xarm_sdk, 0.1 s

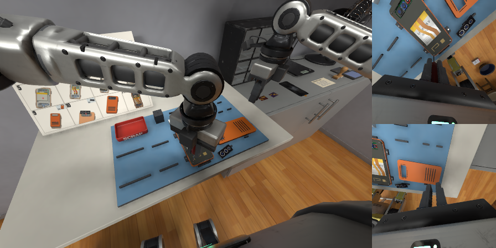R 407 -328 140, 0 0 -100, 50 -86 0, 11. L 296 -92 90, 0 0 -100, -74 -67 0, 12. Base. Head -15 47. Camera 117 -20 404, 65 -17 -74, -26 -97 0
right.set_servo_cartesian([407.4, -328.0, 139.9, -180.0, 0.1, 30.3])
right.set_gripper_position(83)
left.set_servo_cartesian([295.7, -91.7, 89.5, -180.0, -0.3, -48.0])
left.set_gripper_position(94)
base.move(0.0, 0.0, 0.0)
head.move(-14.9, 47.5)

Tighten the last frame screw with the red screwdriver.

right.set_servo_cartesian([407.2, -327.7, 140.0, -180.0, 0.1, 30.3])
left.set_servo_cartesian([308.0, -94.4, 98.7, -179.9, -0.2, -30.4])
left.set_gripper_position(0)
base.move(-0.1, -0.1, 0.0)
head.move(-15.0, 47.4)
